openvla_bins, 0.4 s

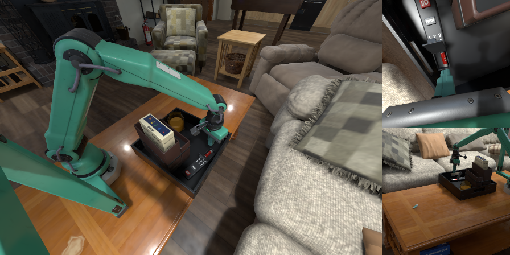R 90 69 581, 3 66 75, -66 -55 51, 0. Camera 584, 0 -66 -75

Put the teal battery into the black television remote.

134 66 153 147 161 89 93
